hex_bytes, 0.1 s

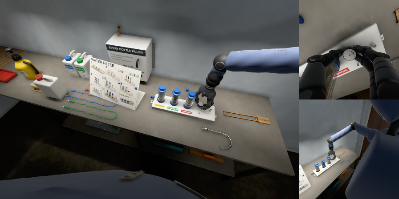R 363 759 537, 0 100 0, 65 0 -76, 31, tips 0 -28 176, 15 25 178, -15 27 178. Base. Camera 829, 0 80 61, 100 0 0

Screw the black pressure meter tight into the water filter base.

8008008008027FDA5AE588008008008008008008007EE7FF800800800
